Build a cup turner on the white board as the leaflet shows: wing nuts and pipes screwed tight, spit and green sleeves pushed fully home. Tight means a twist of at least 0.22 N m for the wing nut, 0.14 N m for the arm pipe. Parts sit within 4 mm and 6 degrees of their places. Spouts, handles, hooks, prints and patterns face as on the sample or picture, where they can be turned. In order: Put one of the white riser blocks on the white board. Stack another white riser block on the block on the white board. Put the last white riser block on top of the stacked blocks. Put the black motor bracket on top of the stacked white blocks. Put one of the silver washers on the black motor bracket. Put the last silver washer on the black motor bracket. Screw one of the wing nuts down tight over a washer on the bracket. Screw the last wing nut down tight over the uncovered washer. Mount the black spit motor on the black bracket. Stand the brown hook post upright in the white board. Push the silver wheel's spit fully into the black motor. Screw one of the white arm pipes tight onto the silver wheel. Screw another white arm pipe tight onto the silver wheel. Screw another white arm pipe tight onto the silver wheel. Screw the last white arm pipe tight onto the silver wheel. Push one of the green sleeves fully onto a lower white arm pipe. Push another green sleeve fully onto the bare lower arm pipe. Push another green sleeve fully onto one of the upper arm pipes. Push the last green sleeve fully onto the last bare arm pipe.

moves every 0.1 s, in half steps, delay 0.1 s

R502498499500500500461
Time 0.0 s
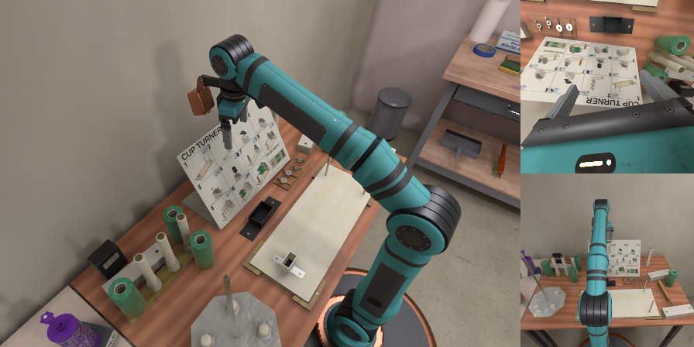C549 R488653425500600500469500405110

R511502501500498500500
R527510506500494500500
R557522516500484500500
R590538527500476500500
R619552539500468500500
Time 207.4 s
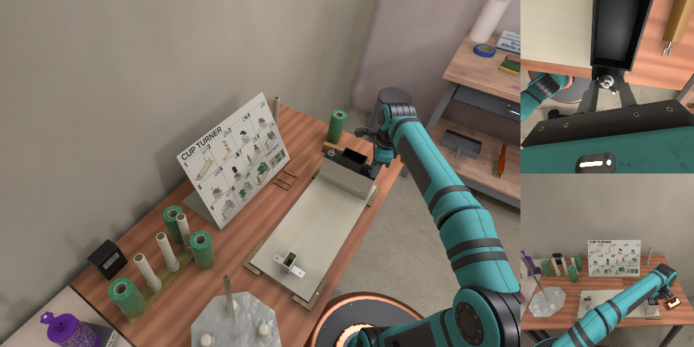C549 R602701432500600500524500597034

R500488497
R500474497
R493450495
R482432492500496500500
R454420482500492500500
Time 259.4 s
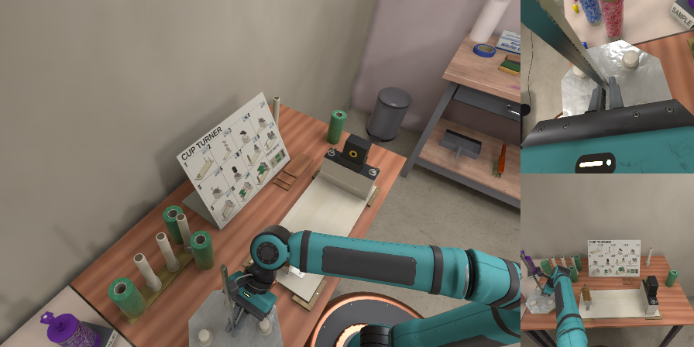C549 R489699305461573445419500558008

R503462500
hold
hold
hold
hold
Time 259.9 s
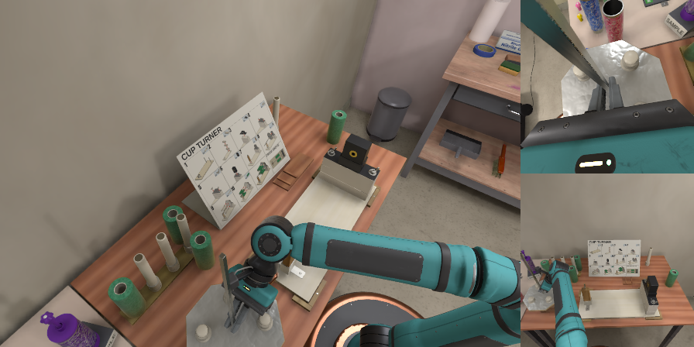C549 R489691305461573444419500558008

R509482511505500496500
R517464522510500494500
R533434546518500487500
R548406564527500482500
R560384580534500478500
R565370589537500475500
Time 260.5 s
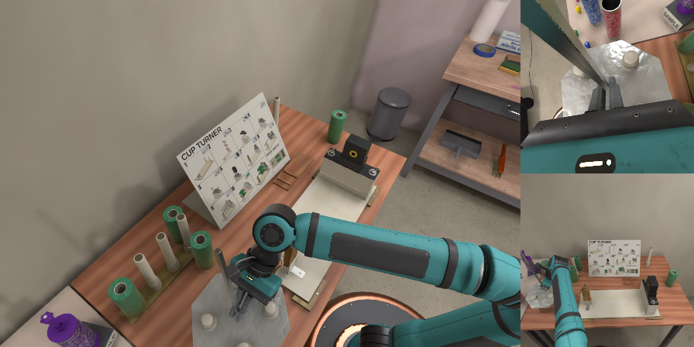C549 R493684311465580451419500558008

R569364596538500474500
R572366599540500473500
R580382609540500473500
R585402617541500471500
R594428631540500470500
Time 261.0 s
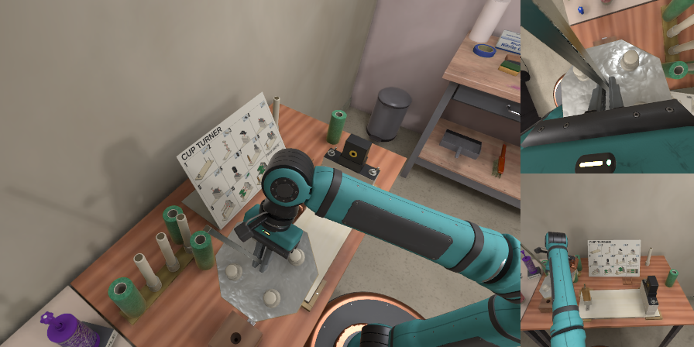C549 R506659330481595474418500558008

R603450641540500470500
R610466649540500470500
R612472652541500471500
R614474653541500471500
R614474653541500471500
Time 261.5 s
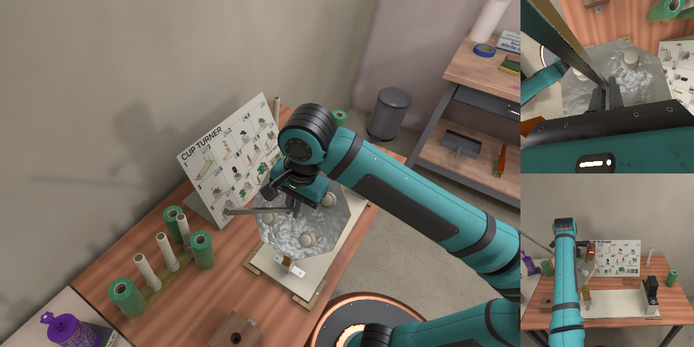C549 R526649358501600501418500558008

R611482650543502470500
R607496646543502470500
R599526637543500470500
R593558626542500469500
R587588618542500469500
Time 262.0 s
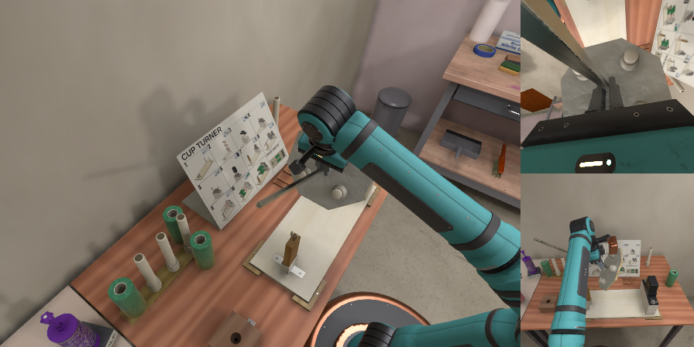C549 R547648387519594528419499558008

R581604610542500469500
R577612603541500471500
R572610594540500473500
R558600575531498478500
R542586554522498483500
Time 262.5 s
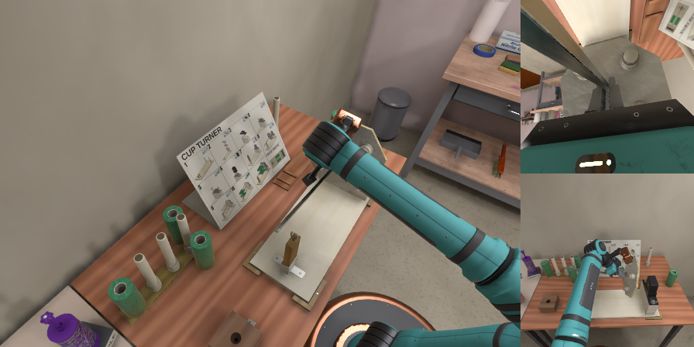C549 R561666408535579550419500558008

R524562530515498490500
R513540515
R505520503
R503508500502500499500
R502500499
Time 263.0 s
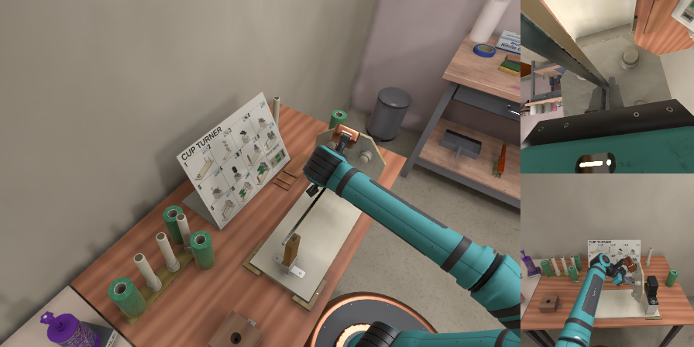C549 R568680417542569560418499558008

hold
R502496499502500499500
hold
R502496499503500497500
R502494499507500496500
R502494499509500495500
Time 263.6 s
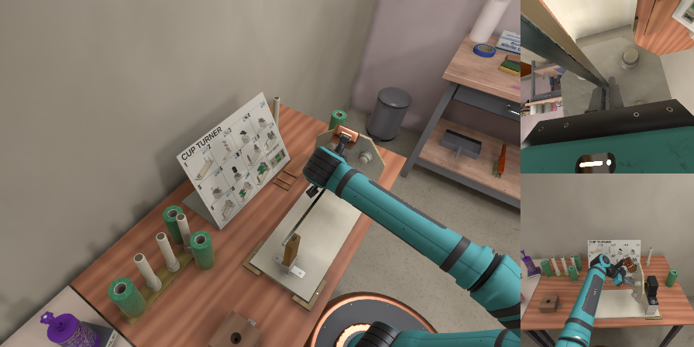C549 R568681417542569560418500558008

R502494499510500494500
R503494500509500495500
hold
hold
hold
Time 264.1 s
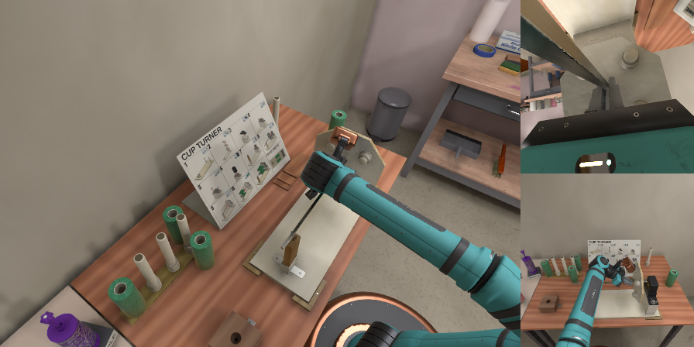C549 R568681417544564563418499558008

R503500497
R503506497
R503514497
R502522499
R502526499
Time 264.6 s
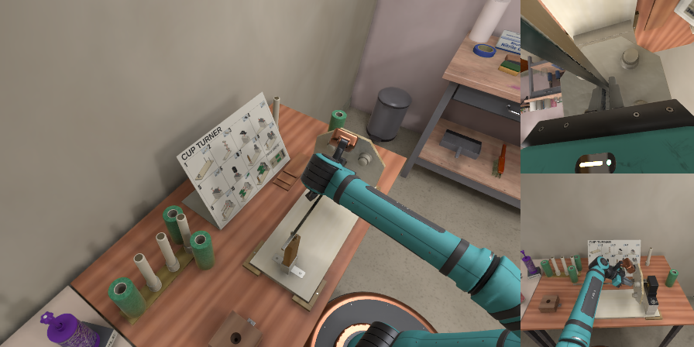C549 R568682417544564563418499558008

R502526499502502499500
R504522502
R508514506
R511506512502500499500
R513500515
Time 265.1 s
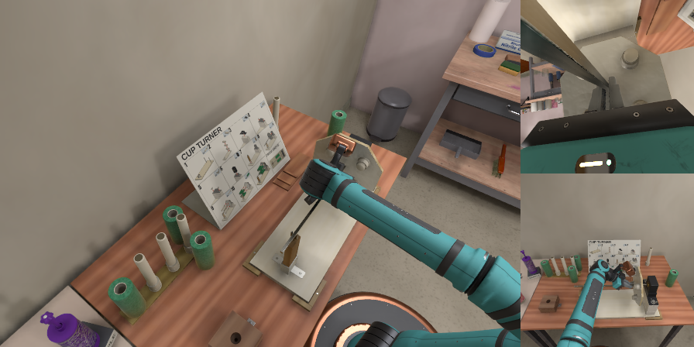C549 R569688418545564563419499558008

R513498515
R513496512
R511494509
R509496508
R508496506
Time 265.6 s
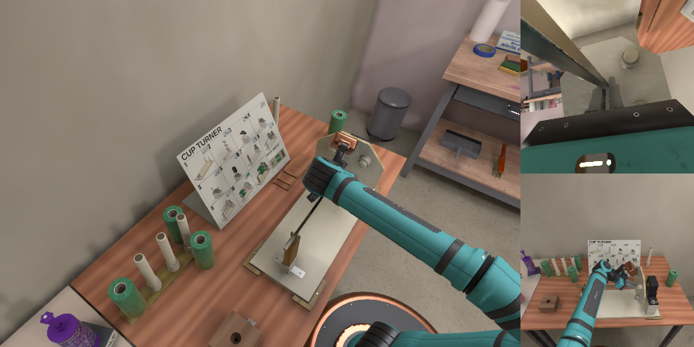C549 R571688421544563563418500558008

hold
hold
hold
R505498503
R508498506
R511498509
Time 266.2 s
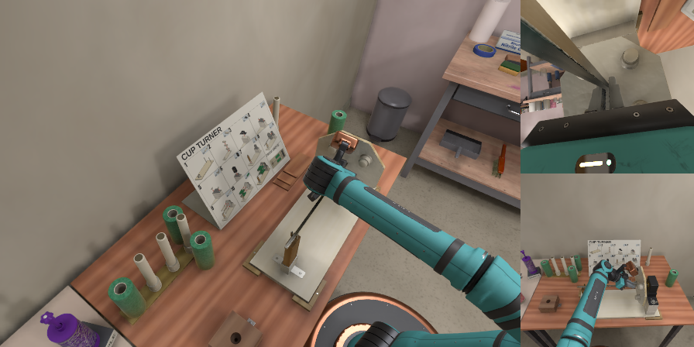C549 R571688421544563563418499558008

R513496512
R515496517
R516496518
R513498515
R512498511
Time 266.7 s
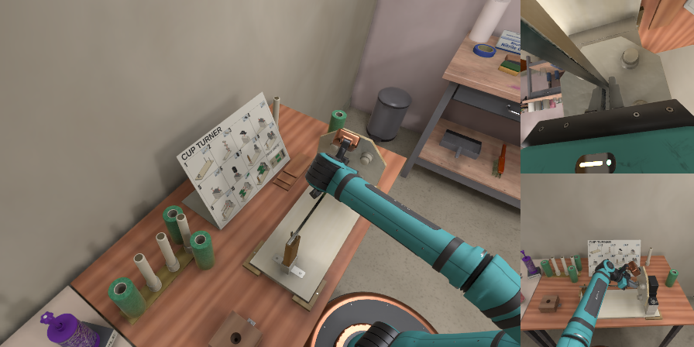C549 R573688424544564563418500558008

R509498508
hold
hold
R507500505
R504500502
R503500497
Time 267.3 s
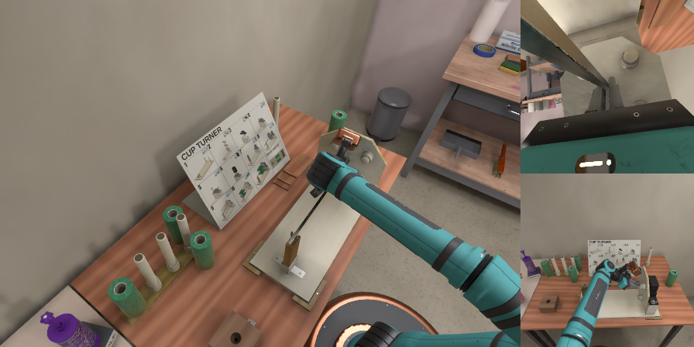C549 R573688424544564563418499558008

R502500496
hold
hold
hold
R502500499500502500518
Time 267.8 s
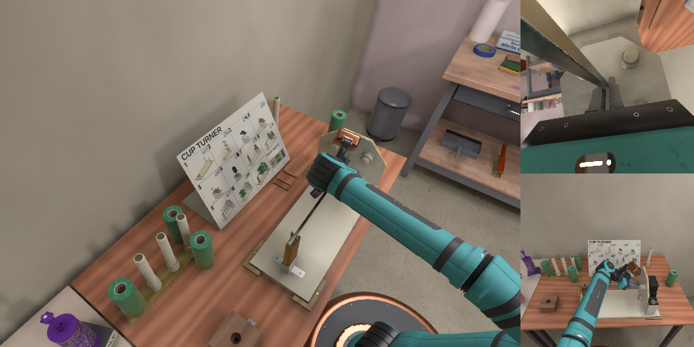C549 R573688424544563563418499558008

hold
hold
R502498499500500500500
hold
hold
hold
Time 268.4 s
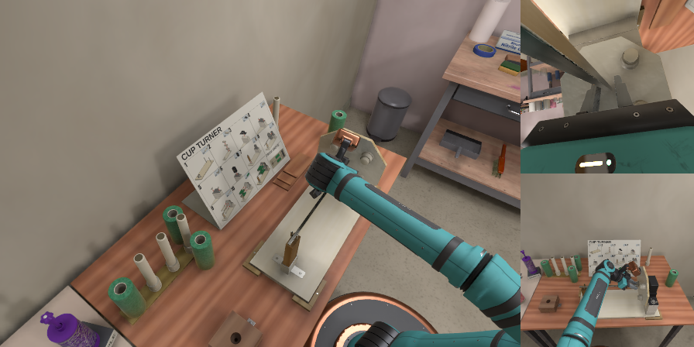C549 R573688424545564563419500558026

R500488494
R495476488
R489452478500502503500
R483428472501504507500
R482398471504510520500
R483376478508516533500
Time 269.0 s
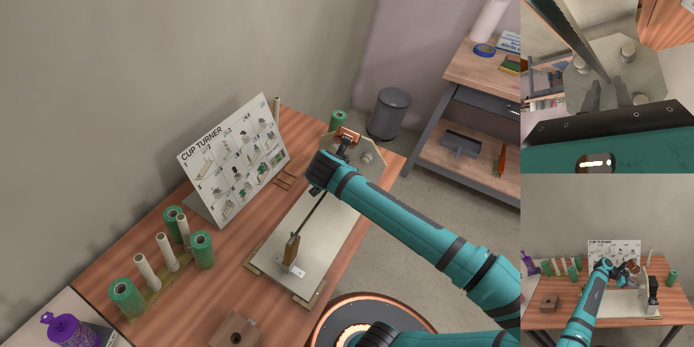C549 R571683421544564563419499559026

R483364496511526549500
R482368519513534563520
R470396556512544574500
R455430591512550586500
R441466624508558591500
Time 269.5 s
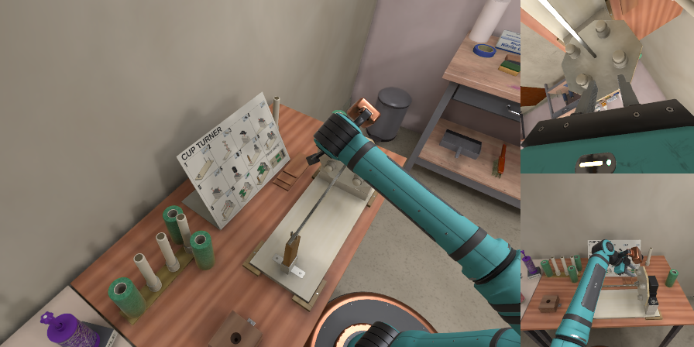C549 R568660421534571561432474569038

R433486645504562595500
R428496654498568595500
R426500658493570594500
R426500658486572593500
R426500655480572592500
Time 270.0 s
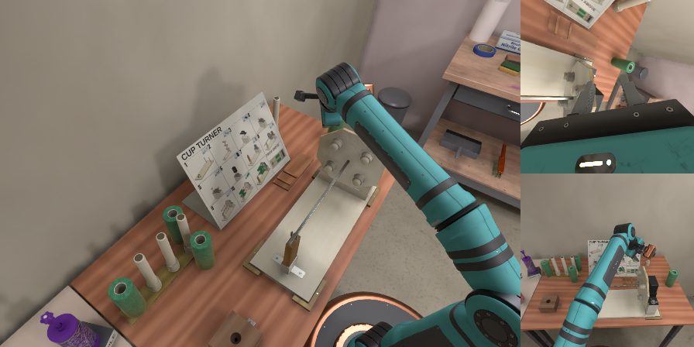C549 R553654449506584553501447585046

R426500655473572588500
R428502654469572583500
R430514650469562570500
R433532645474552558500
R439558636481534538500
